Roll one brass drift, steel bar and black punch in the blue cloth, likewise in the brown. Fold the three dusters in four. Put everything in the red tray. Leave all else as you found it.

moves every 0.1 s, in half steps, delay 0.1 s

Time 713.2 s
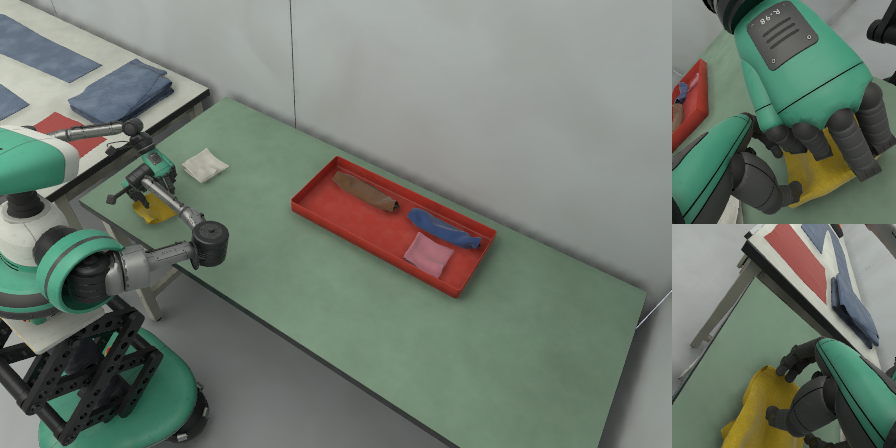C548 R345802542509599511426499567038t515520625i524573625m506573626r490540566l479539560e422756464 L360802558501600501426500568038t515479624i524426625m506426625r490460566l479461560e263758560

R500520500 L500520500
R500520500 L500520500
R500518500e500502500 L500520500e500500500
R500518500 L500518500
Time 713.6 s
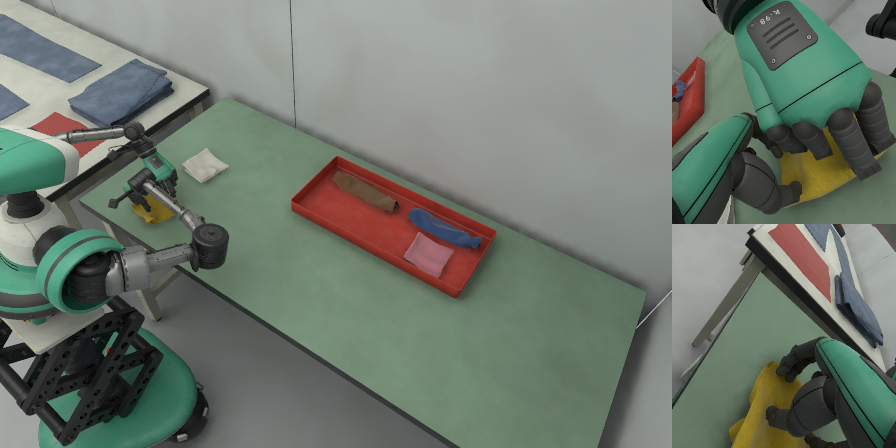C548 R345806542509599511426499567038t515520625i524573625m506573626r490540566l479539560e422758463 L360806558501600501426500568038t515479624i524426625m506426625r490460566l479461560e263759560

R502514501 L500514500
R500510500 L500510500
R500508500 L500506500499500502500
hold
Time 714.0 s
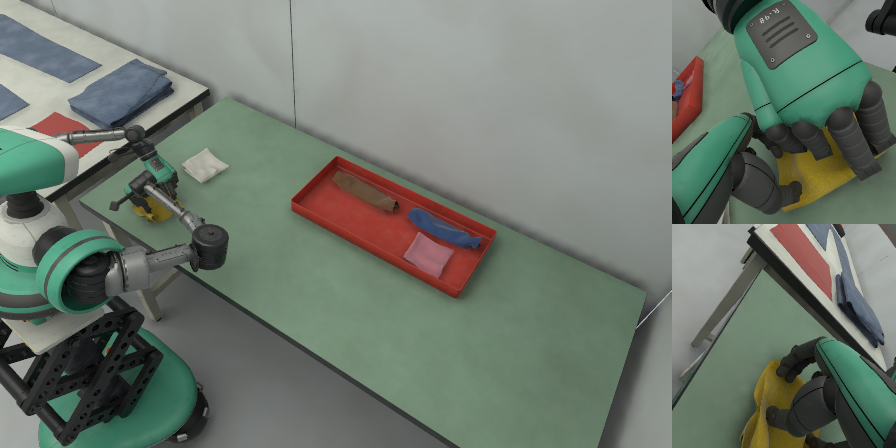C548 R345808542509599512426499567037t515520625i523572625m506573626r490540566l479539560e422759463 L360808558501600501426500568038t515479624i524427625m506427625r490460566l479461560e263759560

R502508501m501501500 Lt499501501
Ri501502501
Rt500504500i501500501m500497500 Lt500499500i500502500m500502500
Rt500506500i500497501m500495500 Lt500495500i500504500m500504500
Ri500496500m500495500 Lm500504500
